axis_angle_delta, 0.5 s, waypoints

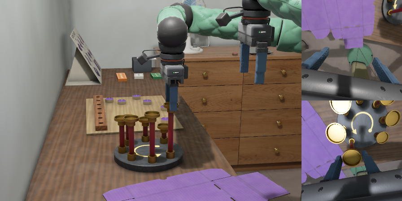R 691 111 194, 0 0 -100, 7 -100 0, 50. L 518 293 324, 0 0 -100, 0 -100 0, 110. Base. Camera 843 1270 548, -8 -96 -28, -100 8 0

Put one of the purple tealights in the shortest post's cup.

right position: 0.1 -0.1 1.4; rotation: 0.92 -0.38 -0.03 0.1; gripper: 5.9
left position: 0.0 0.0 0.0
base: 0.0 0.0 0.0
